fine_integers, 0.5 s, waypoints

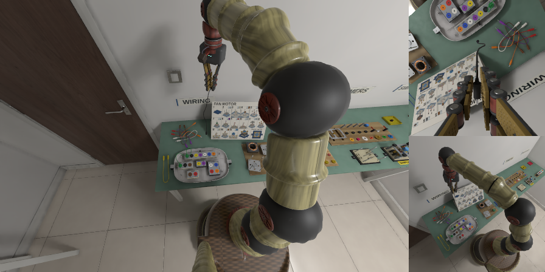R 607 141 524, 1 -1 -100, 49 87 0, 11. Base. Camera 48 191 932, 55 -2 -83, -3 -100 0
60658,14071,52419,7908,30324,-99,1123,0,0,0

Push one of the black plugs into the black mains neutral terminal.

60494,33580,51122,16656,26641,-17,945,0,12,1
